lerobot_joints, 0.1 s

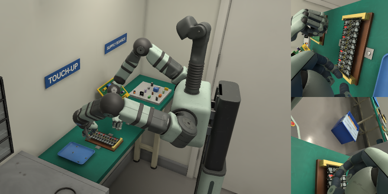R joints 129 -1 -2 108 -42 -30 -107, 403 -83 59, 11 7 -99, -55 84 0, 0, tips 15 32 91, 16 44 92, 5 36 58, -8 35 51. L joints 118 17 33 91 -3 -32 -126, 521 31 77, 37 -15 -92, 52 85 7, 4, tips 14 -27 91, 15 -51 92, 5 -37 62, -8 -34 55. Torso joints 689. Base. Camera 89 1257 1049, 11 -86 -49, -98 -18 8
{"right_j1.pos": 129.1, "right_j2.pos": -0.8, "right_j3.pos": -1.6, "right_j4.pos": 108.1, "right_j5.pos": -42.4, "right_j6.pos": -30.3, "right_j7.pos": -107.2, "right_grip.pos": 0, "right_thumb_x.pos": 14.6, "right_thumb_y.pos": 32.0, "right_thumb_z.pos": 90.8, "right_index_x.pos": 15.8, "right_index_y.pos": 44.0, "right_index_z.pos": 92.0, "right_middle_x.pos": 5.4, "right_middle_y.pos": 36.4, "right_middle_z.pos": 57.7, "right_ring_x.pos": -8.3, "right_ring_y.pos": 34.6, "right_ring_z.pos": 50.7, "left_j1.pos": 118.2, "left_j2.pos": 16.7, "left_j3.pos": 32.8, "left_j4.pos": 91.0, "left_j5.pos": -3.5, "left_j6.pos": -32.0, "left_j7.pos": -125.5, "left_grip.pos": 5, "left_thumb_x.pos": 14.1, "left_thumb_y.pos": -27.4, "left_thumb_z.pos": 90.6, "left_index_x.pos": 15.1, "left_index_y.pos": -51.5, "left_index_z.pos": 92.1, "left_middle_x.pos": 5.1, "left_middle_y.pos": -36.6, "left_middle_z.pos": 62.3, "left_ring_x.pos": -8.4, "left_ring_y.pos": -33.9, "left_ring_z.pos": 55.2, "t1.pos": 688.6, "forward.pos": 0.0, "left.pos": 0.0, "turn_left.pos": 0.0}

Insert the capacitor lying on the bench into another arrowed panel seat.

{"right_j1.pos": 128.5, "right_j2.pos": -0.6, "right_j3.pos": -2.3, "right_j4.pos": 108.4, "right_j5.pos": -44.9, "right_j6.pos": -28.7, "right_j7.pos": -115.8, "right_grip.pos": 0, "right_thumb_x.pos": 15.3, "right_thumb_y.pos": 34.5, "right_thumb_z.pos": 89.2, "right_index_x.pos": 16.7, "right_index_y.pos": 41.5, "right_index_z.pos": 90.6, "right_middle_x.pos": 5.3, "right_middle_y.pos": 36.3, "right_middle_z.pos": 58.4, "right_ring_x.pos": -8.2, "right_ring_y.pos": 34.2, "right_ring_z.pos": 51.0, "left_j1.pos": 118.2, "left_j2.pos": 16.7, "left_j3.pos": 32.8, "left_j4.pos": 91.0, "left_j5.pos": -3.5, "left_j6.pos": -32.0, "left_j7.pos": -125.5, "left_grip.pos": 5, "left_thumb_x.pos": 14.1, "left_thumb_y.pos": -27.5, "left_thumb_z.pos": 90.6, "left_index_x.pos": 15.1, "left_index_y.pos": -51.4, "left_index_z.pos": 92.0, "left_middle_x.pos": 5.1, "left_middle_y.pos": -36.7, "left_middle_z.pos": 62.5, "left_ring_x.pos": -8.4, "left_ring_y.pos": -33.9, "left_ring_z.pos": 55.3, "t1.pos": 688.6, "forward.pos": -0.1, "left.pos": 0.0, "turn_left.pos": 0.0}
